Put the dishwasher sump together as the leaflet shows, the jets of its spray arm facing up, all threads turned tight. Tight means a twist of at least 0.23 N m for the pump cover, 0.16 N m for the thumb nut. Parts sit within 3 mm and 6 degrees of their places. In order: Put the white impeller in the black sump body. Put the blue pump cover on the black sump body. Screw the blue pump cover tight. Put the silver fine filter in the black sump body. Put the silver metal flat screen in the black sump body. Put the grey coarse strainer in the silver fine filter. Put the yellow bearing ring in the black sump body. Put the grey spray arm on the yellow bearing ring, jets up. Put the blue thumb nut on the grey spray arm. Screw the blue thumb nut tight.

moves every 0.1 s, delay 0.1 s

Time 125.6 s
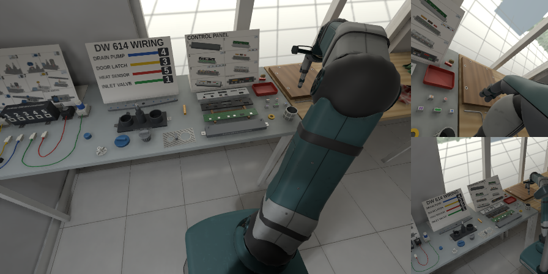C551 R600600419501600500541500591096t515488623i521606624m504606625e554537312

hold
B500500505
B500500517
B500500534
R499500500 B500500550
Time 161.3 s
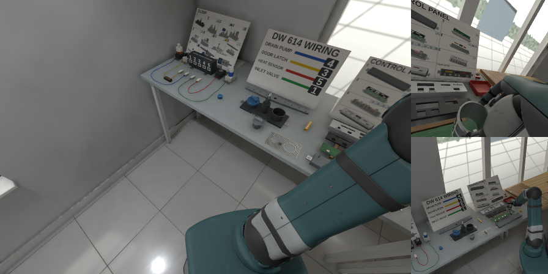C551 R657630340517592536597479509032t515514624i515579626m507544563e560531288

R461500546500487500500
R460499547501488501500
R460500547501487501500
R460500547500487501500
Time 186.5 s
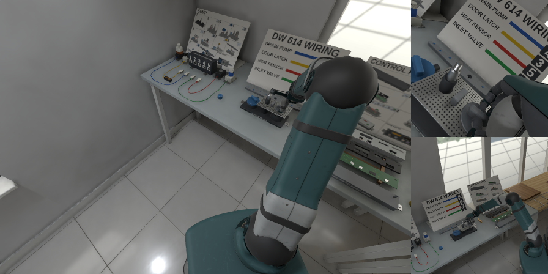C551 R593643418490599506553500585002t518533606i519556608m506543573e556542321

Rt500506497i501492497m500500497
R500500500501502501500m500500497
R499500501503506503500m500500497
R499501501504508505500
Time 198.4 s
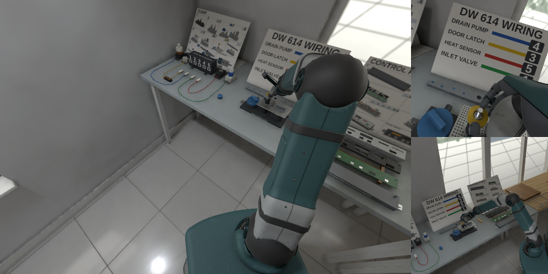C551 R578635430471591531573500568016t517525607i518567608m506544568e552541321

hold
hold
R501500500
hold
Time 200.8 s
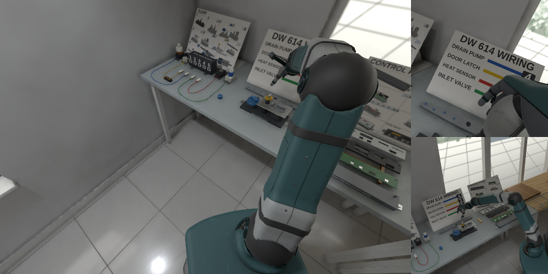C551 R588613441483593534565485575040t515509624i515583625m506544573e552540319

R527529533502496492500t500505500i500496500m500500499
R524538529498498495500m500500501
R520545523494499499500i500496500
R516549519491499501500i500499500
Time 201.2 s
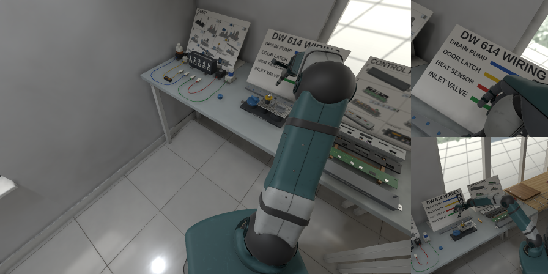C551 R596626451487595530561484577035t515512624i515581625m506543574e559552333

R512551514489499502500t500503500i500496500m500500499
R509550511489499503500t500501500i500501500m500500501
R506543506491499502500i500501500m500500501
R503534503494499501500t500499500
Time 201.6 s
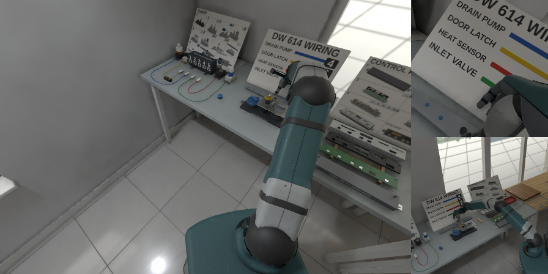C551 R600646455484598515560498580033t515514624i515580625m506543575e563568344

R501519501497499500500
Rm500500499
hold
hold
R500507499
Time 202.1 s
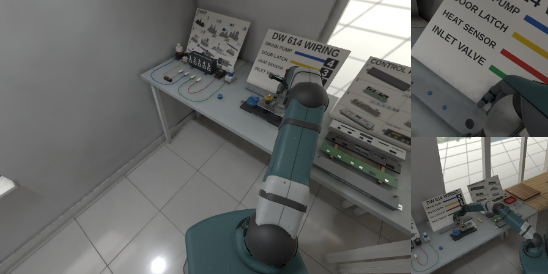C551 R600651455483598512560500580034t515513624i515581625m506544574e564571346

R500514499t500505500i500495500
R500517499
R500513500t500505500i500495500
R500507500t500504500i500495500
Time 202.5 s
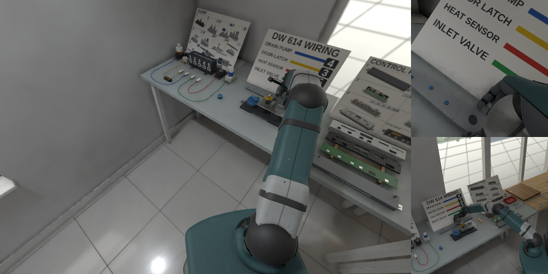C551 R600657455483598512560500580028t515517624i515576625m506543574e565573347

Rt500504500i500495500
Rt500504500i500495500
Rt500505500i500499500
Rt500504499i500496499
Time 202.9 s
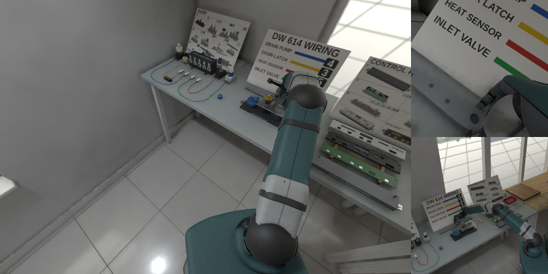C551 R600657455483598512560500580024t515519624i515571625m506543573e565573347

Rt500509498i501491498m500500498
R500499500t501513497i502486497m500500497
R500487500501500499500t501514498m500500497
R499471499503499498500m500500497
R495455494507498496500t501512498i501489498m500500497
R491448488509496494500t501511498i501490498m500500497
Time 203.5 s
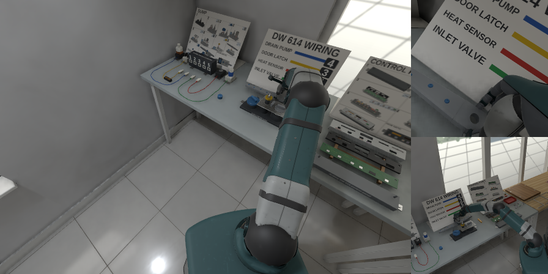C551 R599645453487597518558493581023t515520624i516572625m506544569e563566343

R486447482510496493500t501512498i501488498m500500497
R482451477509496494500t501513498i501487497m500500497
R477457473502497498500m500500497
R473463470495499503500m500500497
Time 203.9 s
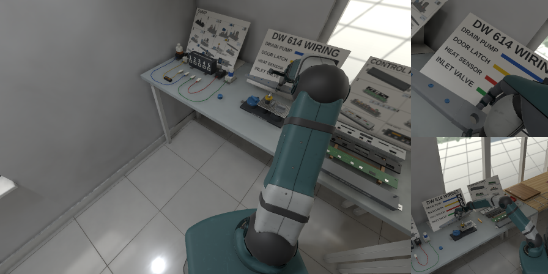C551 R593627446492596526553482583023t515519624i515571625m506544566e557549330

R471474467490500506500m500501498
R471485466489500507500
R476497472491500506500
R482506481493500504500
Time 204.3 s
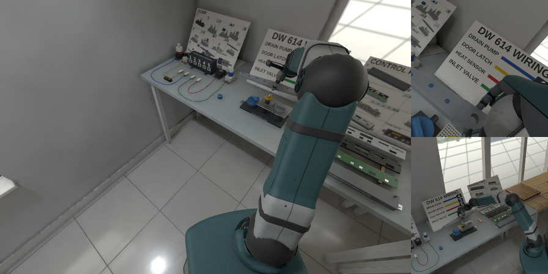C551 R581620431484598514554497584024t515519624i515571625m506544564e551540320

R490507490
R496503497
hold
hold
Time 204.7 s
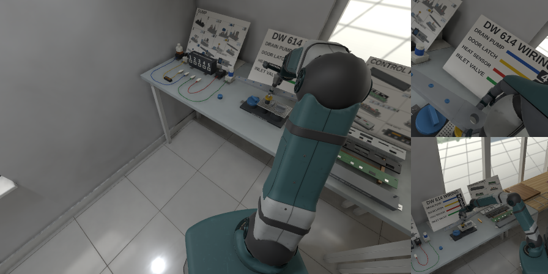C551 R579622429483598511554500584024t515519624i515571625m506544564e551539319

R500506500
R500512500500501501500
R500516500
R500515500
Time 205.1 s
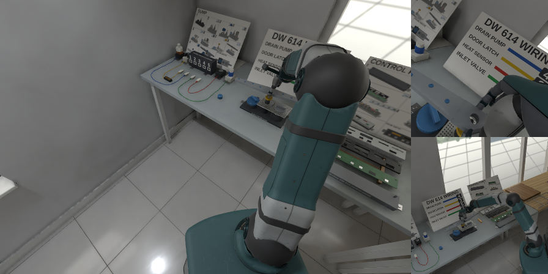C551 R579626430482598512555500584024t515519624i515571625m506544564e551540320

R500514500
R500512500
R500507499501503502500
R501502498503507505500
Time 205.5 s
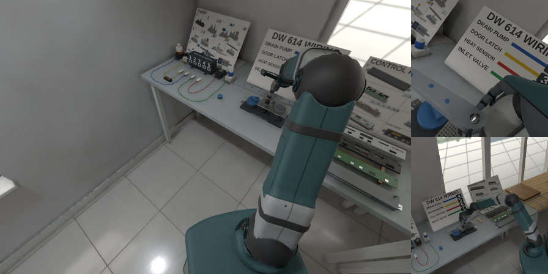C551 R579631429481598512556500583024t515519624i515571625m506544564e551541321

R501500499505509506500
R501500499505509506500
hold
Rt501510498i501491498m500500499
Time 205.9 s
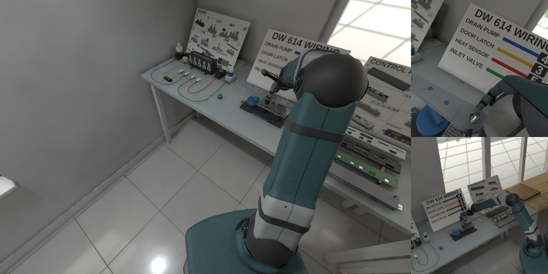C551 R579631429476595520565500576024t515519624i515571625m506544564e551541320

Rt500503500i500497500
Rt500499500i500501500m500500501
Rt500497500i500503500m500500501
Rt500495500i500505500
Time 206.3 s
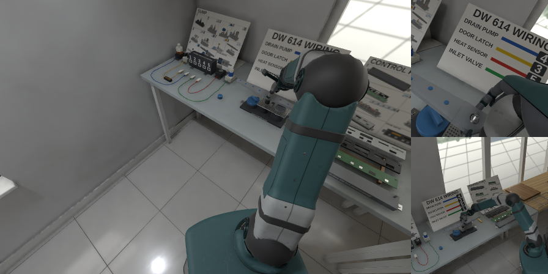C551 R579631429476595520565500576027t515517624i515573625m506544564e551541320

Rt500493500i500509500m500499504
Rt500496500i500506500m500500506
Rm500500506
Rm500500506
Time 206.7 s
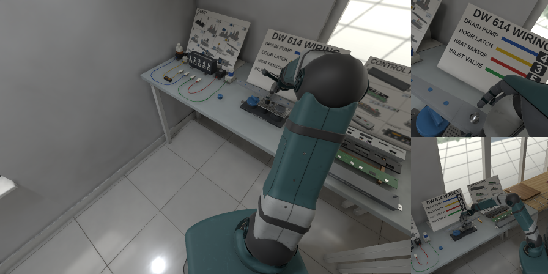C551 R579631429476595520565500576035t515512624i515581625m506544569e551541320

hold
Rm500500503
hold
Rm500500501
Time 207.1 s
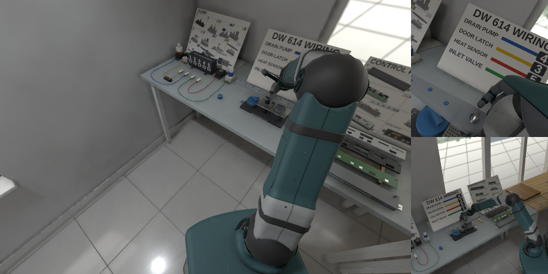C551 R579631429476595520565500576035t515512624i515581625m506544574e551541320

hold
R500499500t500503500i500498500
R499487500500499500500t500505500i500495500
R496471502500498498500t500505500
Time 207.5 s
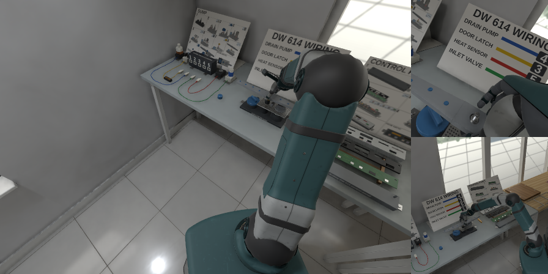C551 R579629429476595520564500576032t515514624i515579625m506544574e551540320

R488470506501493495500t500501500i500498500
R479482511502487491500t500505499i501495499m500500499
R473494514504484489500t500500499i500499500m500500501
R471498514506484488500t500505499i500494499m500500499
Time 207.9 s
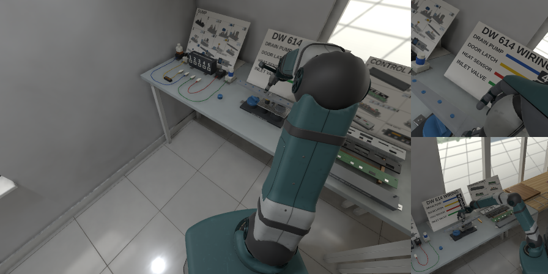C551 R572621433484597520551491585025t515519624i515574625m506544574e548539318

R470499514508485488500t500500501i500501501m500500501
R469501514509486489500t500500501
R467501515509486489500
R465501516510486488500i500501500
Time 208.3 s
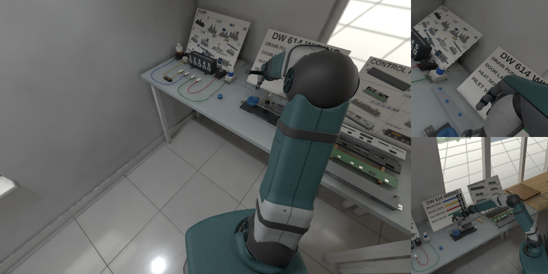C551 R560621439495596529530474592026t515519625i515575626m506544574e545539319

R461503519508485488500
R455506522505484489500
R452511524501484489500
R452517524499484488500
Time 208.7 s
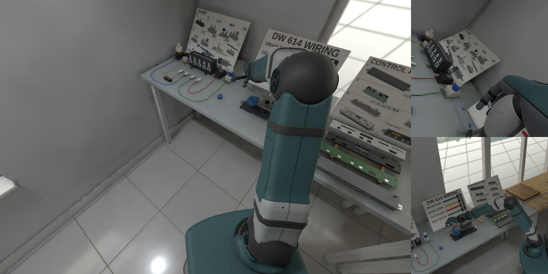C551 R544623448504593535504465593026t515519625i515575626m506544575e540542325

R457521523495485488500
R463523520492486489500
R469524516490487489500
R474526513489487489500
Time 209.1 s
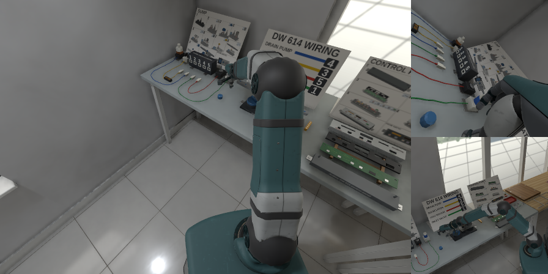C551 R529632456513595527479476595026t515519625i515575626m506544575e535551336

R479527511489487489500
R482529510490487488500
R487531507493486488500
R491532504495487489500
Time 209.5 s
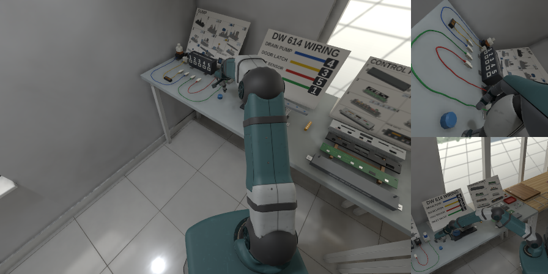C551 R522645460525595517458495591026t515519625i515575626m506544575e532562345

R494523502497491493500
R497511500499496497500
hold
R500499500500500500500
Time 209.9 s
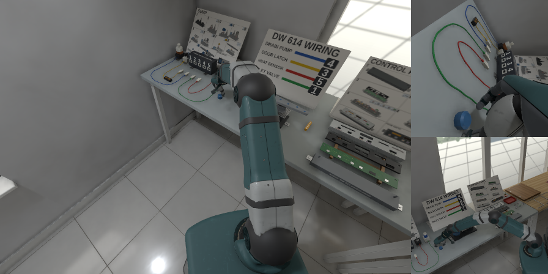C551 R521651460530594517450500587026t515519625i515575626m506544575e530566347

hold
hold
R501508499t500503500i500497500
R501515499t500506500i500494500
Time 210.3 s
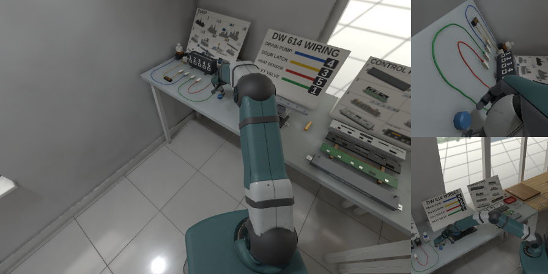C551 R521651461530594517450500587025t515519625i515575626m506544575e530566348

R500518500
R500514500t500505500i500494500
R500508500t500504500i500494500
Rt500505500i500494500
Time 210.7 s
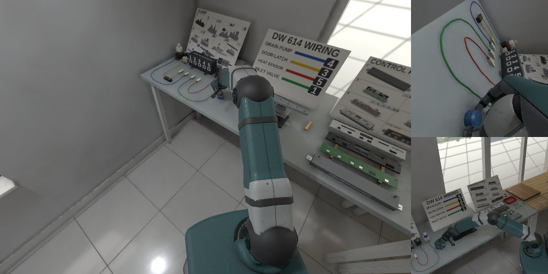C551 R521657461530594517451500587016t515525625i515568626m506544575e530568349

R500501500t500505500i500493500
Rt500505499i500493498m500500499
Rt501511497i502487496m500500497
Rt501516495i503483494
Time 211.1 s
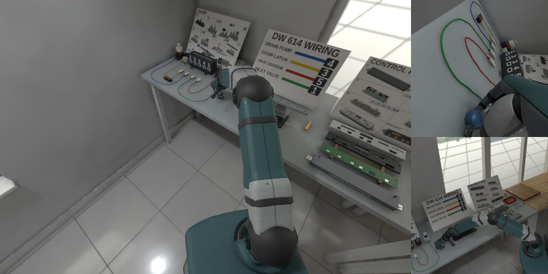C551 R521657461530594517451500587013t515527625i515566626m506544573e530568349

R501498500m500500497
R501485499501501501500t501517495i502483495m500500497
R503468498504502502500t501515496i502486496m500500497
R509453494508505504500t500510498i501491498m500500497
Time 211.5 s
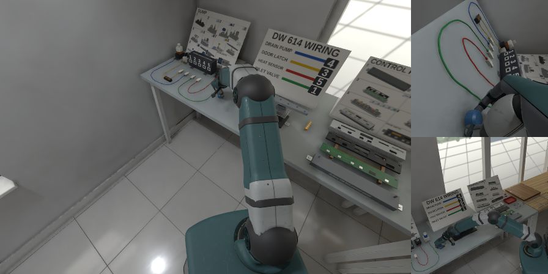C551 R521651460529594518452498588012t515527624i515565626m506544570e531565347

R516448489511507505500t500508498i501492498m500500497
R525449484512509506500m500500497
R532453480512509506500m500500497
R539461477508509504500m500500497
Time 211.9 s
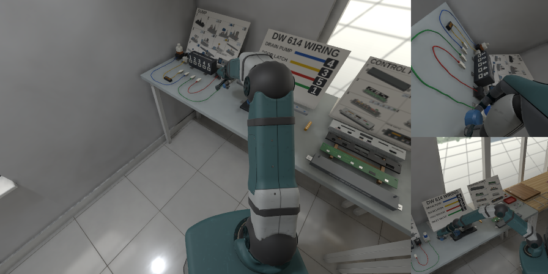C551 R532628453524592532465477591013t515527624i515566626m507544565e535549334

R544468475504508501500i501490498m500501498
R548477475501508500500t501511498i502489497m500501498
R552484474498508499500t501512497i502487496
R554492474493508498500t500514497i502486496
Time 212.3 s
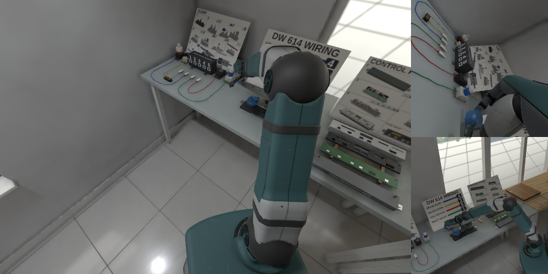C551 R552619443527591530475477594013t515527624i515565626m507545563e540540322

R554496474489507497500t501516496i502485496
R553499475486505497500t501517495i503484495
R550501477486504497500i503483495
R541505481489503498500
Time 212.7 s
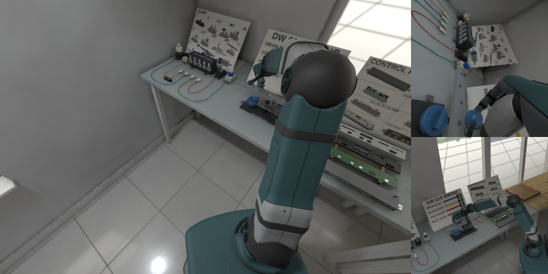C551 R570619433532594513481493598013t515528624i516566626m507545563e546539318

R530508487493502498500
R517507493496501499500t501513497i502485496
Rt500509498i501490497m500500499
Rt500507499i501491498
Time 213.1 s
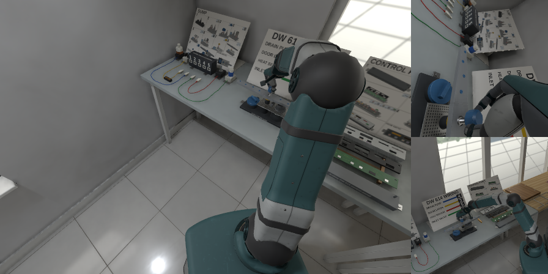C551 R578622429534594506483500599013t515527624i515566626m507545563e548539319

Rm500500501
R501501500t500508498m500500501
R501505500
R500510500
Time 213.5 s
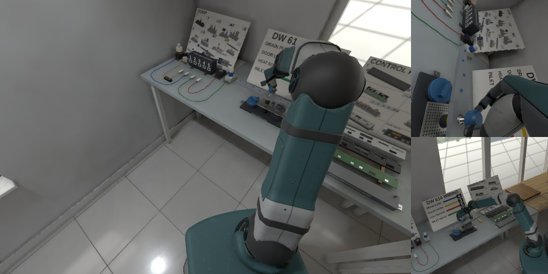C551 R578623429534594506483500599014t515527625i515566626m507545563e548539319

R500511500
R500509500500501501500
R501505500499506505500
R502502501499512510500
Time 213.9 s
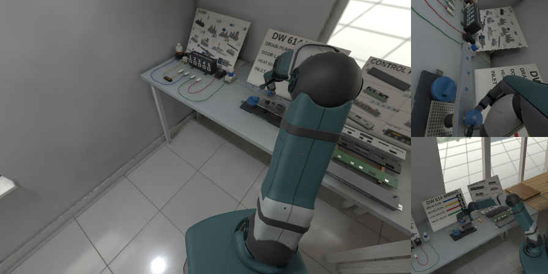C551 R578626429531595504486500599013t515527624i515566626m507545563e549540320

R503500501499515512500t500508498i501490497
R503500500500516512500i501491497
R503500500500516512500
R503499500501517512500t501509498i502490498
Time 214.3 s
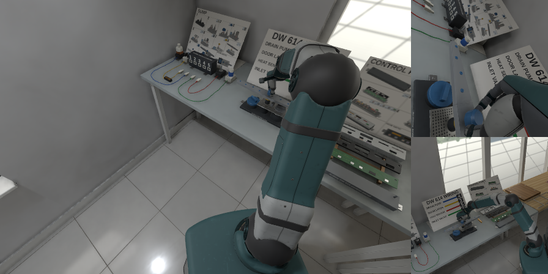C551 R578626430515599499508500600013t515527624i515566625m507545563e550541322

R503500500502517512500t501511498i502487497
R502500499502515511500t501506499i501493499
R502500499501510507500t500502499i499498499
Rt500499500i499501500
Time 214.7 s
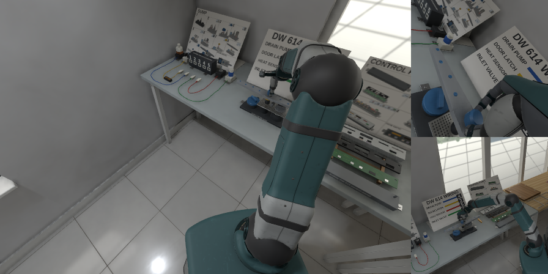C551 R578626430500600500528500596014t515527624i515566626m507545563e551542322

Rt500497500i500503500
Rt500495500i500505500
hold
Rm500499502
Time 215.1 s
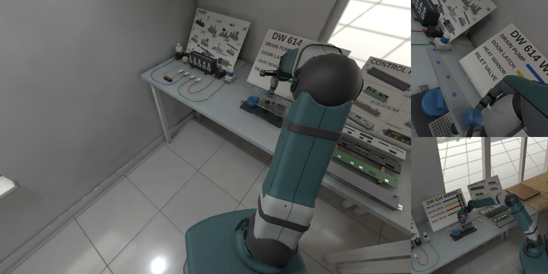C551 R579626429500600500529500596021t514522624i515571626m507545563e551542322

Rm500499505
Rm500498507
Rm500499507
Rm500500506
